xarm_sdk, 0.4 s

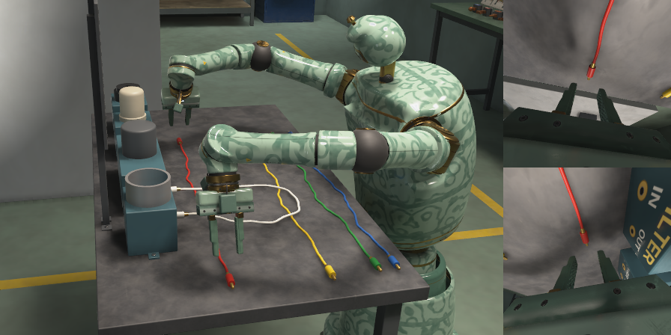R 648 -355 80, 0 -41 -91, 100 1 0, 38. L 648 403 79, 0 41 -91, -100 0 0, 38. Base. Camera 873 1456 754, -23 -88 -41, -97 23 3
right.set_servo_cartesian([647.7, -355.0, 79.6, -179.8, 24.2, 90.7])
right.set_gripper_position(297)
left.set_servo_cartesian([648.1, 403.1, 79.1, -180.0, 23.9, -90.1])
left.set_gripper_position(297)
base.move(0.0, 0.0, 0.0)

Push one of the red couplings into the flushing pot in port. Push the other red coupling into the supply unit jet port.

right.set_servo_cartesian([647.0, -355.8, 39.9, -179.7, 24.3, 90.8])
left.set_servo_cartesian([643.6, 403.3, 39.9, -180.0, 23.9, -89.6])
base.move(0.1, 0.0, 0.0)
